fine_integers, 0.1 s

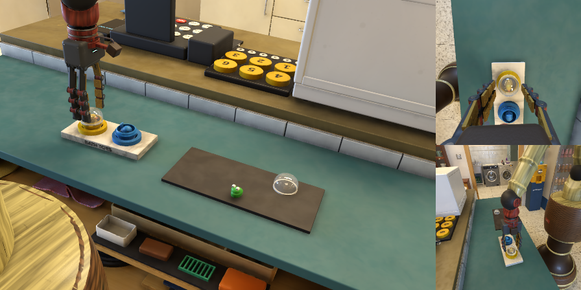R 575 254 81, 1 0 -100, 100 10 1, 64. Camera -111 -365 568, 78 31 -55, 42 -91 8
57451,25364,8064,21092,23246,119,6354

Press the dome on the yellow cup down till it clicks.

57519,25347,9401,21092,23245,101,2353
